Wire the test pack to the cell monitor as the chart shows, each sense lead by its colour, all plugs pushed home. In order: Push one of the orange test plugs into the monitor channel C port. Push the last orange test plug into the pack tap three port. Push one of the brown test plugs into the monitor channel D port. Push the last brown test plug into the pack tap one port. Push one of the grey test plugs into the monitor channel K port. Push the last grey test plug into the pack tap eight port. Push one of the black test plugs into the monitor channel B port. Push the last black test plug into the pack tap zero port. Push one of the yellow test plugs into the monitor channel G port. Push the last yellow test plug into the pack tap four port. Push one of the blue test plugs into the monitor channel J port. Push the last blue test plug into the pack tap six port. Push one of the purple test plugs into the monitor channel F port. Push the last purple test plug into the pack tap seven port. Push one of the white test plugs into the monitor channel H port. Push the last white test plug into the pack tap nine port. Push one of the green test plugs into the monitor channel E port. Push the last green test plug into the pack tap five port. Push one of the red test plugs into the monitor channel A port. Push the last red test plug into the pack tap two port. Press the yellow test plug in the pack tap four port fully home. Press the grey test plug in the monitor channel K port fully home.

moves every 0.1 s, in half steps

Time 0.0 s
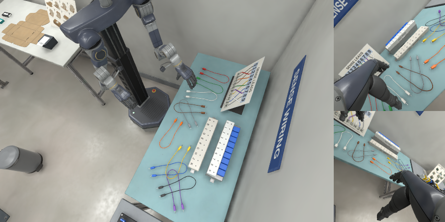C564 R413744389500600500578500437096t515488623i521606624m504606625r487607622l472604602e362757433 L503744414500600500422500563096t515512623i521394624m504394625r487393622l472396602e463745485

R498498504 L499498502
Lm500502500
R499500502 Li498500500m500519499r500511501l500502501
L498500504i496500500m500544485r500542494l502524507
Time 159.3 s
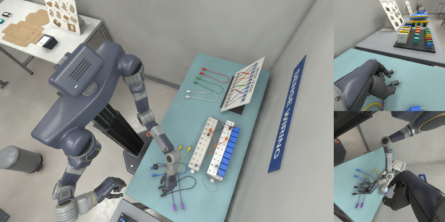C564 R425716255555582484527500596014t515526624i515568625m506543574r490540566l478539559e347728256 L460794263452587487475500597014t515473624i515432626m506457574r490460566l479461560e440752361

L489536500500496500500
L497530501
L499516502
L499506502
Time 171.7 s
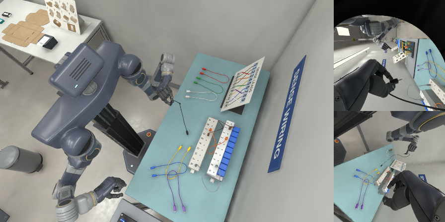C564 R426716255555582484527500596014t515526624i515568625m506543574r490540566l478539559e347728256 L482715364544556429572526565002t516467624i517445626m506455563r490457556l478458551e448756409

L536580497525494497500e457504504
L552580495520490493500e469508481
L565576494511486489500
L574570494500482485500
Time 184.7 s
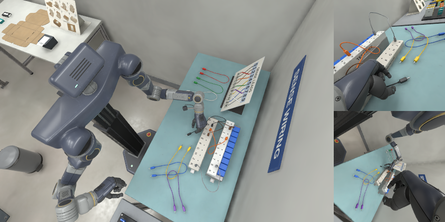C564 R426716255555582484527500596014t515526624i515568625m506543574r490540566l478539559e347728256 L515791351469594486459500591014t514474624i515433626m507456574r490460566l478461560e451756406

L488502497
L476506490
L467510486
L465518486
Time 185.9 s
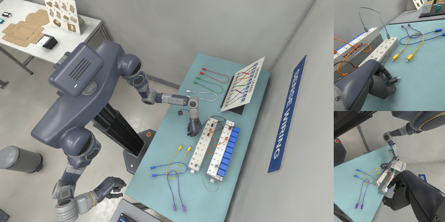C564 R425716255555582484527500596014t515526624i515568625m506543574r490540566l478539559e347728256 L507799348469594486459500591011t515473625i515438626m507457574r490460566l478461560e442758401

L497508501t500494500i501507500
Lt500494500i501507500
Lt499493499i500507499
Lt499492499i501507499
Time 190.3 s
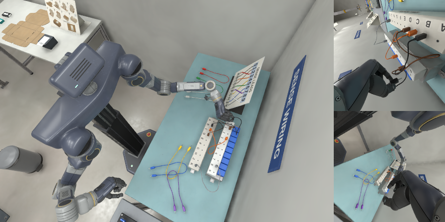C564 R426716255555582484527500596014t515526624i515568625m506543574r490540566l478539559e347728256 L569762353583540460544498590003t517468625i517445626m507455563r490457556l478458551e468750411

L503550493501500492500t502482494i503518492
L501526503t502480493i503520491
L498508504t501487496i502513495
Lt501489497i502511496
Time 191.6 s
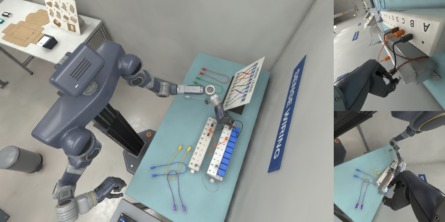C564 R426716256555582484527500596014t515526624i515568625m506543574r490540566l478539559e347728256 L571769353585535460544497590003t516469625i516446626m507455563r490457556l478458551e466751409

hold
hold
Lt502486496i502514495
Lt502484495i503516494
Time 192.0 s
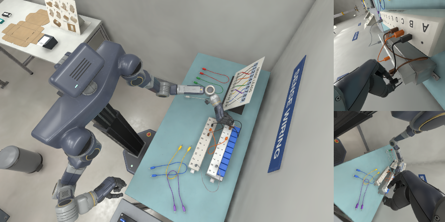C564 R426716255555582484527500596014t515526624i515568625m506543574r490540566l478539559e347728256 L571769353585535460544497590003t516468625i516446626m507455563r490457556l478458551e466751409

L499502502t503479493i504521491
L501510507t504469487i506531483m500500501r500500501l500500501
L504522510t505462482i507537477
L506532511t505463481
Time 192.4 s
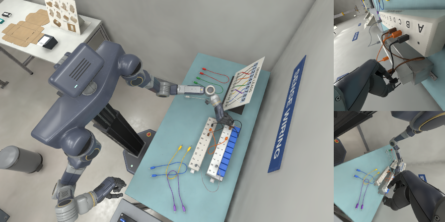C564 R425716255555582484527500596014t515526624i515568625m506543574r490540566l478539559e347728256 L571771353585534459544497590001t516467624i516445626m507455563r490457556l478458552e467751409

L506536511i508537476r500500499l501500500
L505534513t507465482m500500499l501500499
L506518511501500503500t505464482i509540476
L504510510506498511500
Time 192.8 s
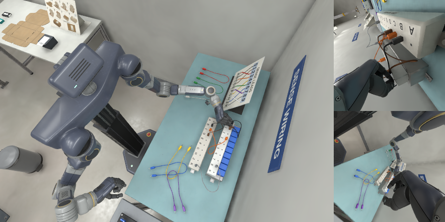C564 R425716255555582484527500596014t515526624i515568625m506543574r490540566l478539559e347728256 L572774354584536459545497589000t514463623i516442627m507455563r490457556l478458551e467751408

L505508509509498519500
L506506507511498522500i509544475
L506504507512498522500
L506504507512500522500
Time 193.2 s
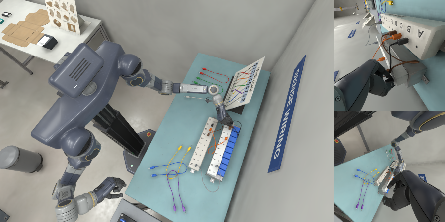C564 R425716255555582484527500596014t515526624i515568625m506543574r490540566l478539559e347728256 L572774354578551463544497590000t515460622i515439627m507455563r490457556l478458551e471748411

L504504506511500522500
L504506506507498514500i510547474
hold
hold
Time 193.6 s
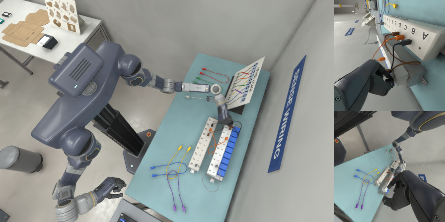C564 R425716255555582484527500596014t515526624i515568625m506543574r490540566l478539559e347728256 L572774354574558465544497590000t515459622i515438628m507455563r490457556l478458551e475746412

L501508503
L502510501
L503510499
L501512498
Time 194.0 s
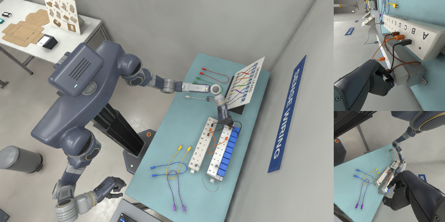C564 R425716256555582484527500596014t515526624i515568625m506543574r490540566l478539559e347728256 L572774354574558465544497590000t515459622i515439628m507455563r490457556l478458551e475746412

hold
L502512501
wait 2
L501504503
L499500502500500500500t505470484i510545476
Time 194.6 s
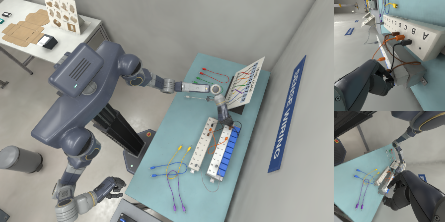C564 R425716255555582484527500596014t515526624i515568625m506543574r490540566l478539559e347728256 L572774354574558465544497590000t515459622i515439628m507455563r490457556l478458551e475746412

L499500502t503479491i507537483m500500502r500501502l500501501
Lt501497498i503515494m500501507r500502506l501502505
L499500502t500510502i500498498r500503507l500501505
Lt500511501i500494498m499501508r500501507l501502507
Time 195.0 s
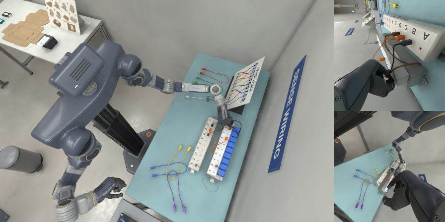C564 R426716255555582484527500596014t515526624i515568625m506543574r490540566l478539559e347728256 L572774354574558465544497590004t516466624i516439626m507456569r490460562l478460556e475746412

Lt499510501i499493498
Lt499505501r500500502
Lt500501500i499496500m500500502r500500501l500500501
L498496499t500499500r500500501
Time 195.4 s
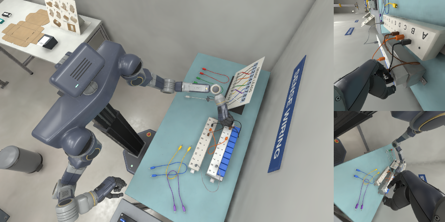C564 R426716256555582484527500596014t515526624i515568625m506543574r490540566l478539559e347728256 L572774354574558466544497590013t515473624i515434624m506457574r490460566l479461560e475746412

L496486498
L496474498497500501500t500499500
L496470498495500502500
L496472498i499499501
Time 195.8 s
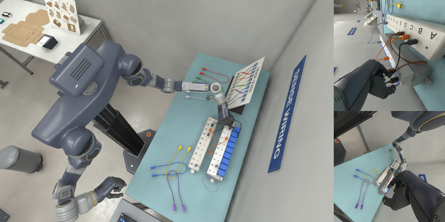C564 R426716256555582484527500596014t515526624i515568625m506543574r490540566l478539559e347728256 L572769354573558464544500590012t515472624i515432625m506457575r490460566l479461560e475745412

L497482501i500501501
Li500502500
hold
Li500502500
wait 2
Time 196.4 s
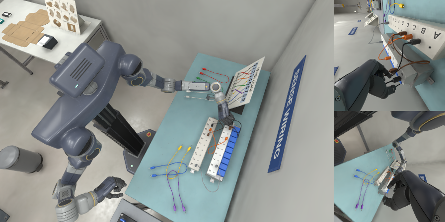C564 R426716256555582484527500596014t515526624i515568625m506543574r490540566l478539559e347728256 L572768354573558464544500590011t515472624i515434626m506457575r490460566l479461560e475745413

L498500499497500501500t500496500i500505500
Lt500495500i501506500
L497500501i501506500
Lt500496500i501506500
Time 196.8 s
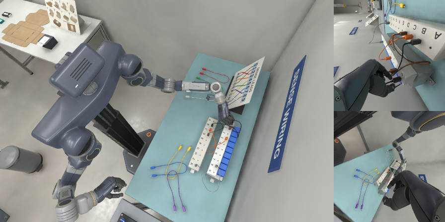C564 R426716256555582484527500596014t515526624i515568625m506543574r490540566l478539559e347728256 L572768354573558464544501590003t515467624i516441626m506457575r490460566l479461560e475745412

Lt500496500i500506500
Lt500496500
Lt500496500i500500499
hold
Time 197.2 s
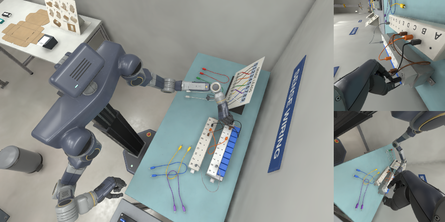C564 R426716255555582484527500596014t515526624i515568625m506543574r490540566l478539559e347728256 L572768354573558464544501590000t515463625i516443626m506457575r490460566l479461560e475745412

Lt501492497i502512496m500500498r500500499l500500499
Lt501487495i503519494m500500497r500500497l501500497
Li503517494m500500497
L499504502t501485494i503518493m500500497r500500497l501499497
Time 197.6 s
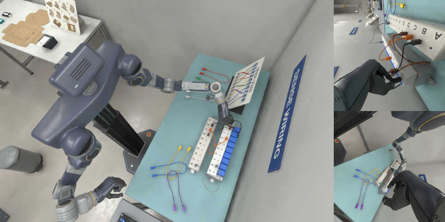C564 R426716255555582484527500596014t515526624i515568625m506543574r490540566l478539559e347728256 L571768353573558463544501590000t515462624i516447625m506457572r490460563l479461557e475745412

L500508504t502481492i504520491m500500497r500500497l501499497
L502510505t502478491i504523489m500500497r500500497
L502514505t503475489i505526487m500500497r500500497l500500498
L502516505t503473487i506529485m500500497r500499497l500500498
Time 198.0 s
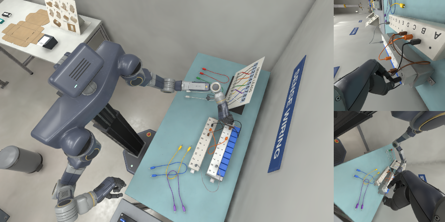C564 R425716255555582484527500596014t515526624i515568625m506543574r490540566l478539559e347728256 L572768354573557463544501590000t515462624i516447625m506457568r490460560l479460554e475745412

L502516505t503471486i506530484m500500497l500500498
L501516507m500500497r500499498l500499498
L503518508m500500497
Li506531484m500499498r500499499l500499499
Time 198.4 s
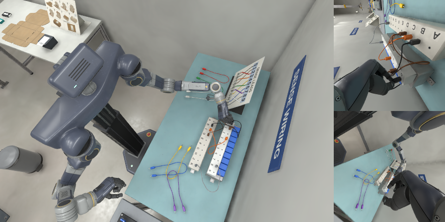C564 R425716255555582484527500596014t515526624i515568625m506543574r490540566l478539559e347728256 L571768354573557463545501590000t515461624i516447625m506456564r490459557l479459552e475745412

L505518509
L505520509
L507520509t504469485i507531483m500499499r499499499l500499499
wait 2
L502510505502500501500t503473488i506528486m500500501l500500501
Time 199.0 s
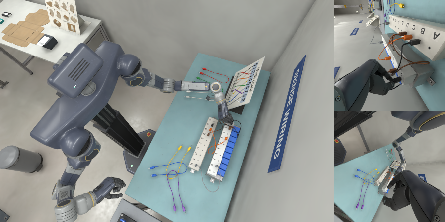C564 R425716255555582484527500596014t515526624i515568625m506543574r490540566l478539559e347728256 L571768354573557463545501589000t515462624i516448626m506455562r490458556l478458551e475745412

L499502502500500500500t501487495i502513494m500502504r500502502l500500503
L500500500t500502499i499494499m500500507r500501505l501502506
Lt499508500i498486500m500501510r500501509l501503507
Lt500510501i499488500r500501507l500501503
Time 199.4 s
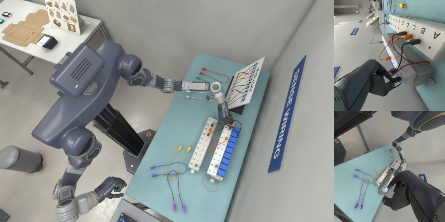C564 R426716256555582484527500596014t515526624i515568625m506543574r490540566l478539559e347728256 L572769354573557463545501589000t515464624i516442625m506456570r490459562l478460556e475746412

Li499490500l500500502
Lt500502500i500498500l501500502
Li500501500r500500501l501500501
Ll501500501
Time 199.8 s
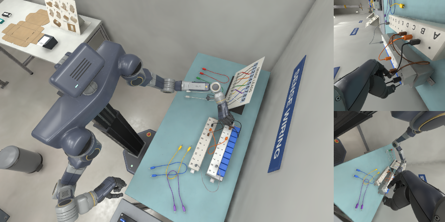C564 R426716256555582484527500596014t515526624i515568625m506543574r490540566l478539559e347728256 L571768354573557463545501589010t515471624i515435625m506456574r490460566l479461559e475746412

L498498499
hold
hold
hold
L490482504t500503500i500497500e493506495
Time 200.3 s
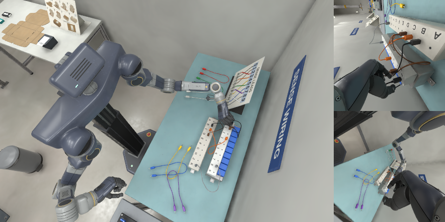C564 R426716256555582484527500596014t515526624i515568625m506543574r490540566l478539559e347728256 L571768353573557463545501589010t515471624i515435625m506457574r490460566l479461559e475746412

L477464508e489506500
L463452506506506502500
L453448504514512503500
L451456497520518504500
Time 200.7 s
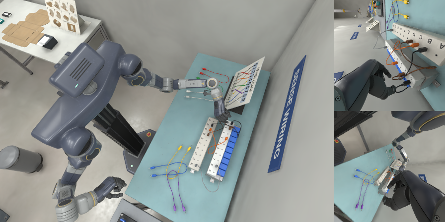C564 R426716256555582484527500596014t515526624i515568625m506543574r490540566l478539559e347728256 L563758354570560462550496587014t515473624i516433625m506456574r490460566l479461559e473746414

L454470492524522505500
L453480487526524506500
L450488484527524507500
L446494480527522507500
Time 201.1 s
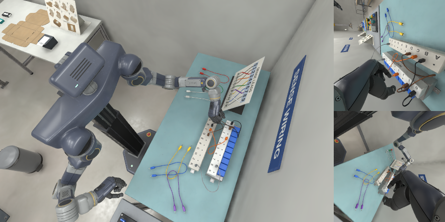C564 R426716256555582484527500596014t515526624i515568625m506543574r490540566l478539559e347728256 L552755351561571464565482574014t515473624i516433625m506456574r490460566l479461559e477742417

L444498479526522506500
L442504474526524506500
L442508472527524507500
L441512469527524507500
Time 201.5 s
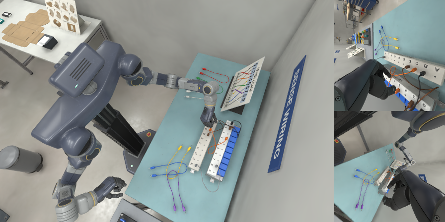C564 R426716256555582484527500596014t515526624i515568625m506543574r490540566l478539559e347728256 L539756346552580469577472557014t515473624i516433625m506456574r490460566l479461559e481739416

L439516469526524506500
L436518467526524506500
L436520467526522506500
L436524465526522506500
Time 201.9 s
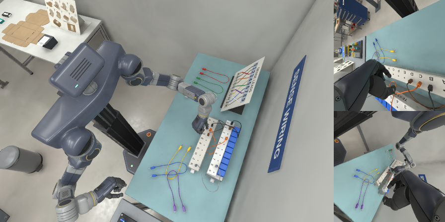C564 R426716255555582484527500596014t515526624i515568625m506543574r490540566l478539559e347728256 L525761339544587478587466536014t515473624i516433625m506456574r490460566l479461559e486737412

L437526463526524506500
L437526463526524506500
L437528463527522507500e535476462
L439530464527522507500e543460464
